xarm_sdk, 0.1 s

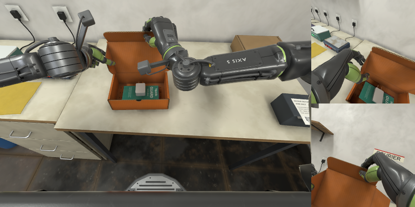R 544 30 267, 73 47 -50, 57 0 82, 0, tips 17 44 122, 21 56 125, 7 54 125, -10 43 56, -22 41 51. L 515 174 192, 49 -47 -73, -70 -72 0, 37, tips 15 -22 125, 24 -76 124, 7 -72 126, -9 -40 66, -21 -39 59. Base. Head 0 55. Camera 96 0 514, 57 0 -82, 0 -100 0
right.set_servo_cartesian([544.0, 30.5, 266.8, 121.4, -15.5, 113.7])
right.set_gripper_position(0)
right.move_thumb(16.8, 43.8, 122.3)
right.move_index(21.0, 56.0, 125.4)
right.move_middle(7.2, 53.7, 125.0)
right.move_ring(-10.1, 43.3, 55.9)
right.move_little(-21.9, 41.4, 51.2)
left.set_servo_cartesian([514.9, 174.4, 191.5, -179.8, -42.8, -44.5])
left.set_gripper_position(325)
left.move_thumb(15.3, -22.2, 124.5)
left.move_index(23.9, -75.9, 124.3)
left.move_middle(6.5, -72.0, 125.8)
left.move_ring(-9.5, -39.6, 65.8)
left.move_little(-21.3, -39.3, 59.4)
base.move(0.0, 0.0, 0.0)
head.move(0.0, 55.0)

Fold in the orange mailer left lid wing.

right.set_servo_cartesian([543.7, 31.6, 266.4, 121.4, -15.5, 113.7])
right.move_thumb(15.8, 43.8, 122.3)
right.move_index(21.0, 55.0, 125.4)
right.move_middle(7.1, 52.7, 125.0)
right.move_ring(-10.2, 43.5, 56.3)
right.move_little(-21.5, 41.4, 51.2)
left.set_servo_cartesian([524.7, 193.1, 191.3, -179.9, -42.7, -44.7])
left.set_gripper_position(300)
left.move_thumb(15.4, -21.9, 124.5)
left.move_index(24.5, -69.4, 125.3)
left.move_middle(6.4, -71.8, 126.0)
left.move_ring(-9.5, -39.7, 66.2)
left.move_little(-21.2, -39.3, 59.3)
base.move(0.0, -0.1, 0.0)
head.move(-0.1, 54.9)
